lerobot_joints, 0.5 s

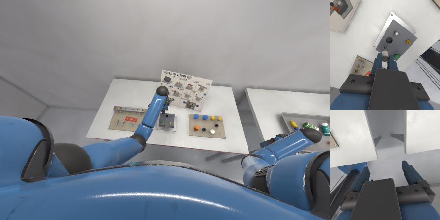R joints 60 27 76 0 -103 -60, 336 -662 150, 0 0 -100, 0 -100 0, 94. L joints -19 19 89 0 -108 -50, 523 66 159, 0 1 -100, -93 -37 0, 20. Torso joints 834. Base. Head 6 59. Camera 98 6 894, 51 5 -86, 10 -99 0
{"right_j1.pos": 60.1, "right_j2.pos": 26.7, "right_j3.pos": 75.8, "right_j4.pos": 0.0, "right_j5.pos": -102.5, "right_j6.pos": -60.2, "right_grip.pos": 100, "left_j1.pos": -18.8, "left_j2.pos": 19.1, "left_j3.pos": 89.2, "left_j4.pos": -0.4, "left_j5.pos": -108.4, "left_j6.pos": -49.6, "left_grip.pos": 21, "t1.pos": 834.0, "forward.pos": 0.0, "left.pos": 0.0, "turn_left.pos": 0.0, "pan.pos": 5.9, "tilt.pos": 59.2}

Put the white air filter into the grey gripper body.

{"right_j1.pos": 60.2, "right_j2.pos": 26.7, "right_j3.pos": 75.8, "right_j4.pos": 0.0, "right_j5.pos": -102.5, "right_j6.pos": -60.2, "right_grip.pos": 100, "left_j1.pos": -22.3, "left_j2.pos": 20.4, "left_j3.pos": 81.5, "left_j4.pos": 0.0, "left_j5.pos": -101.7, "left_j6.pos": -47.5, "left_grip.pos": 0, "t1.pos": 834.0, "forward.pos": 0.0, "left.pos": 0.0, "turn_left.pos": 0.0, "pan.pos": 5.9, "tilt.pos": 59.2}
